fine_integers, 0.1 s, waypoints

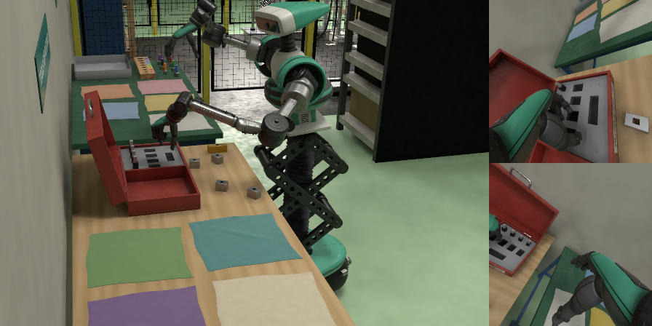R 480 -50 375, 0 0 -100, 100 0 0, 96, tips 15 -12 123, 21 106 124, 4 106 125, -13 107 122, -28 104 102. L 575 260 118, 1 0 -100, -64 77 -1, 27, tips 15 -18 125, 15 -75 126, 6 -44 74, -10 -40 66, -21 -39 60. Base. Camera 697 2283 951, -19 -89 -41, -98 19 2
48004,-5005,37524,-22209,-22208,8,9600,1493,-1202,12307,2112,10563,12425,394,10631,12533,-1255,10667,12163,-2815,10435,10224,57498,25991,11773,-10649,29487,-49,2667,1457,-1791,12458,1523,-7532,12565,596,-4383,7430,-990,-4006,6589,-2114,-3879,5952,0,0,0

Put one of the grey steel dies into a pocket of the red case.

48002,-5001,37523,-22213,-22213,5,9600,1492,-1200,12307,2113,10562,12425,393,10631,12533,-1256,10666,12164,-2816,10434,10224,55324,25338,11531,-8193,30352,-14,2616,1464,-1793,12459,1513,-7540,12573,578,-4401,7509,-996,-4003,6536,-2086,-3874,5955,1,1,1
